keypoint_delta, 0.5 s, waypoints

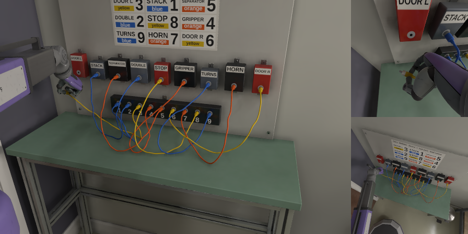R -463 421 1125, -51 85 17, 69 28 66, 0, tips 18 36 104, 19 59 103, 7 33 70, -8 29 64, -17 31 56. Base. Camera 1367, 0 42 91, 100 1 0

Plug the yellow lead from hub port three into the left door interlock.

R490427449513494557522499536t501509495i502491494m500500500r500500499l500500501 B500500500
